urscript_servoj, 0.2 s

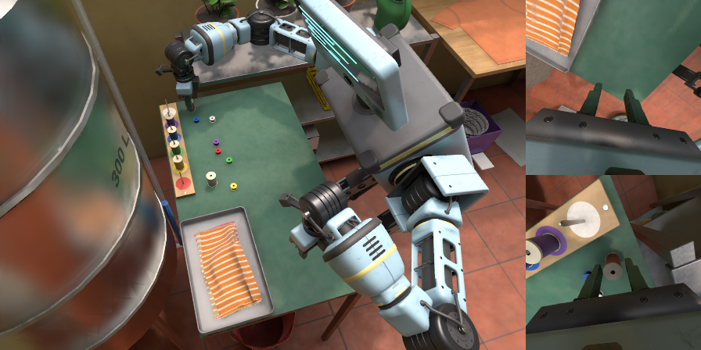R joints 123 57 -86 81 -91 94 -142, 578 -420 35, -1 -1 -100, -25 -97 1, 41. L joints 140 63 -79 129 112 -105 0, 380 272 164, 0 0 -100, -93 -36 0, 40. Torso joints 297. Base. Camera 588 579 983, -15 -54 -82, -96 27 0
servoj([2.1395, 0.9985, -1.4985, 1.4163, -1.5944, 1.6330, -2.4710]) # right
rq_move(160) # right
servoj([2.4387, 1.1070, -1.3804, 2.2504, 1.9509, -1.8273, 0.0049]) # left
rq_move(162) # left
set_torso([0.297])
set_base([0.000, 0.000, 0.0000])

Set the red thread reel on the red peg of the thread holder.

rq_move(167) # right
set_base([0.000, 0.000, 0.0001])
